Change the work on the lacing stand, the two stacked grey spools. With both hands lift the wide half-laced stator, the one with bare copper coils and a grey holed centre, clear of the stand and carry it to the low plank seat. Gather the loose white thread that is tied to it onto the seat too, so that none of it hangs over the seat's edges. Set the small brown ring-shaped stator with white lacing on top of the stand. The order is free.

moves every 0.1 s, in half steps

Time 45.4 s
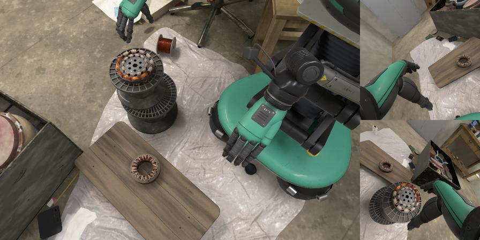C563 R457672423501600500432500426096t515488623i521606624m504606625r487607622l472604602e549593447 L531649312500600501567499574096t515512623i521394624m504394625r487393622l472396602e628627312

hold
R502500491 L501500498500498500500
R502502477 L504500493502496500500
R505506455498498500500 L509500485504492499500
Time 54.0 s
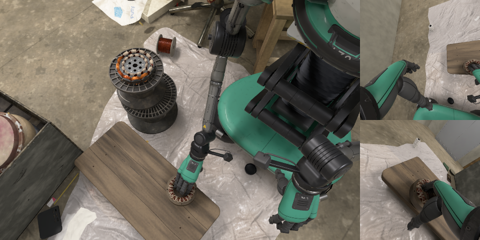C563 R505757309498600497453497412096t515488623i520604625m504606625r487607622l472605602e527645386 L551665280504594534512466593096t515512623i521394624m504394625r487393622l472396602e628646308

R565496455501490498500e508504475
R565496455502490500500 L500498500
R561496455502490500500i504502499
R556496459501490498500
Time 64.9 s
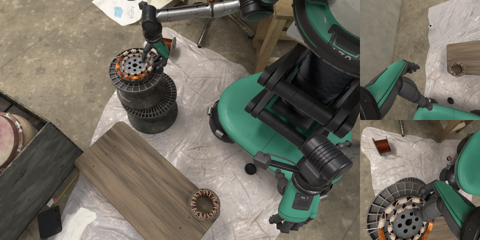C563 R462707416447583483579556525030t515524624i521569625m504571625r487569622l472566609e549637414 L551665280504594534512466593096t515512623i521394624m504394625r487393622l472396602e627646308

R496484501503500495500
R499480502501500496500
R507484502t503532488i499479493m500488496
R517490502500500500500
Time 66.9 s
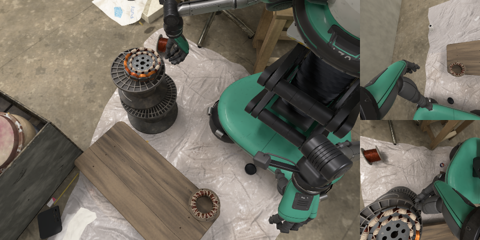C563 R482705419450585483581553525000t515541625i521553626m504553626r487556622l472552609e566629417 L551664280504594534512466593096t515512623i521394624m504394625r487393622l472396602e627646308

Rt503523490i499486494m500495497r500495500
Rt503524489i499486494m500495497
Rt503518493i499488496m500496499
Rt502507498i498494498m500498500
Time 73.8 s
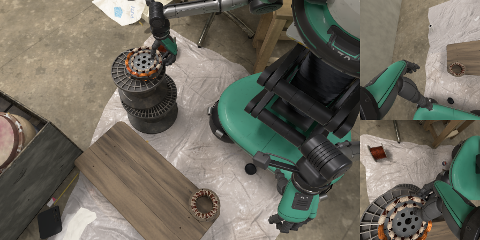C563 R472705419451586484582552526031t516526624i521571625m504572625r487570622l473569609e556633417 L551664280504594534512466593096t515512623i521394624m504394625r487393622l472396602e627646308

R528494503
R527488501
R519488501
R509490502t501532488r501494498
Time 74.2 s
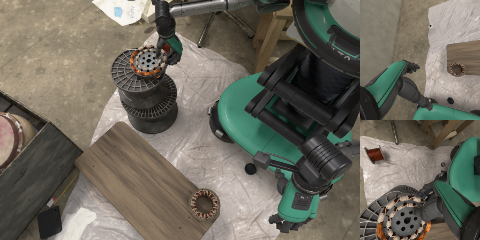C563 R476705419451586485582552526031t517526624i521571625m504572625r487569622l473569609e560632417 L551664280504594534512466593096t515512623i521394624m504394625r487393622l472396602e627646308

R502494501499500502500
hold
hold
hold
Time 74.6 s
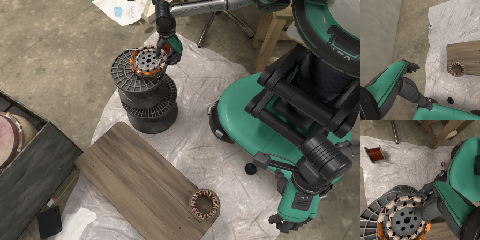C563 R476705419450585484581552526031t517526624i521571625m504572625r488569621l473569609e560632417 L551664280504594534512466593096t515512623i521394624m504394625r487393622l472396602e627646308

hold
hold
hold
R508494500500502502500t500532488
R514494498500504502500
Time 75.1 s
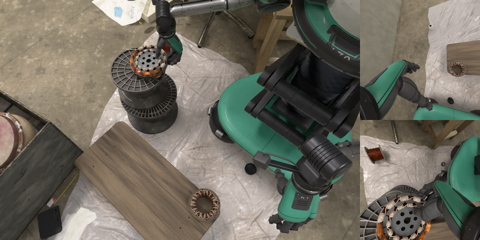C563 R476705419450585484581552525031t517526624i521571625m504572625r488569621l473569609e561632417 L551664280504594534512466593096t515512623i521394624m504394625r487393622l472396602e627646308

R524492498500508500500
R531492498500510500500e526490495
R535494499500512500500e528482505
R532494498500510502500e526478514
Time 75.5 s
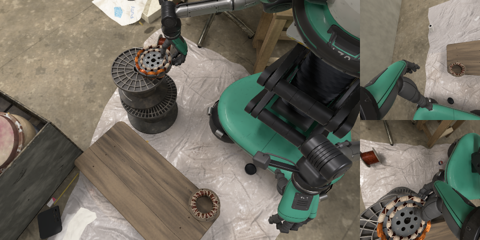C563 R481705419450586488583552520031t516526624i521571625m504572625r488569621l473569609e565630416 L551664280504594534512466593096t515512623i521394624m504394625r487393622l472396602e627646308

R526492497500508502500t499532488r500495499
R522494498498506500500
R512498499499504502500
R506502500500502506500
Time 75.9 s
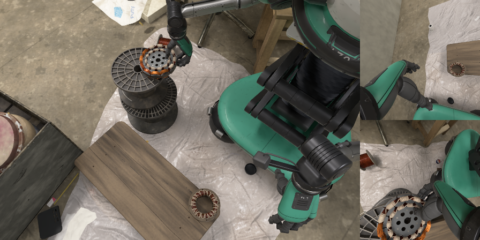C563 R485705419448585490584553515031t516526624i521571625m504572625r487569622l473569609e569628416 L551664280504594534512466593096t515512623i521394624m504394625r487393622l472396602e627646308

R504504501500500506500e508494500
R504504501500500506500e507492502
Re503494503
hold
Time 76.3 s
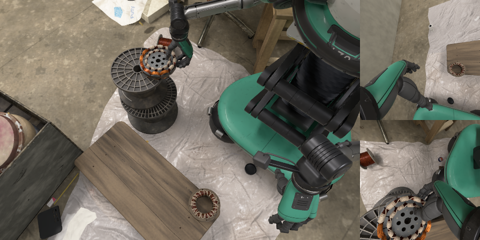C563 R485707419445583490582556515030t516526624i521571625m504572625r487569622l473569609e570627416 L551664280504594534512466593096t515512623i521394624m504394625r487393622l472396602e627646308

hold
R502496500
hold
hold
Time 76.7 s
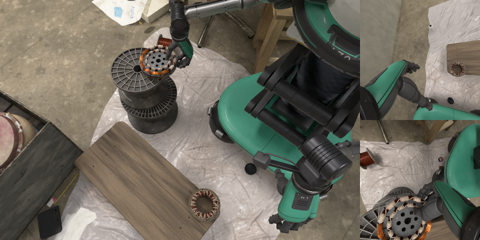C563 R486707419445583490581556515030t516526624i521571625m504572625r487569622l473569609e570627416 L551665280504594534512466593096t515512623i521394624m504394625r487393622l472396602e627646308

hold
hold
Rt499531488i499479494m501490496r501494499
hold
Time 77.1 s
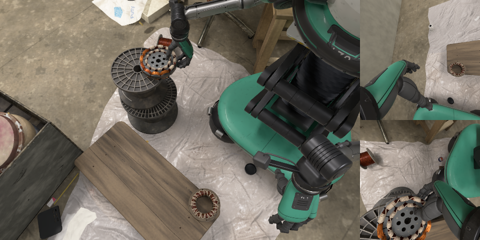C563 R486707419445583490581556515030t516526624i521571625m504572625r487569622l473569609e570627416 L551664280504594534512466593096t515512623i521394624m504394625r487393622l472396602e627646308

hold
hold
hold
hold
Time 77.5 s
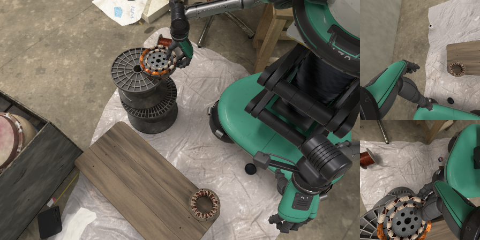C563 R486707419445583490581556515030t516526624i521571625m504572625r488569622l473569609e570627416 L551664280504594534512466593096t515512623i521394624m504394625r487393622l472396602e627646308

hold
hold
hold
hold
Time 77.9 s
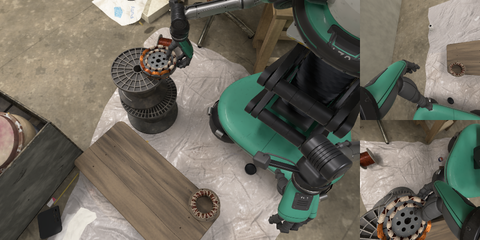C563 R486707419445583490581556515030t516526624i521571625m505572625r488569622l473569609e570627416 L551664280504594534512466593096t515512623i521394624m504394625r487393622l472396602e627646308

hold
hold
hold
hold
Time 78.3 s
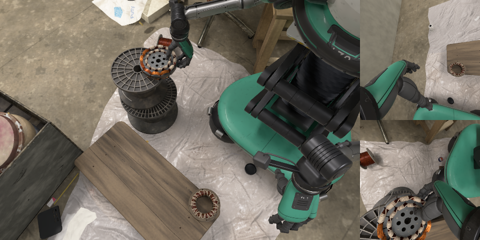C563 R486707419445583490581556515030t516526624i521571625m505572625r488569622l473569609e570627416 L551664280504594534512466593096t515512623i521394624m504394625r487393622l472396602e627646308

Rt498531488m500490496
hold
hold
hold
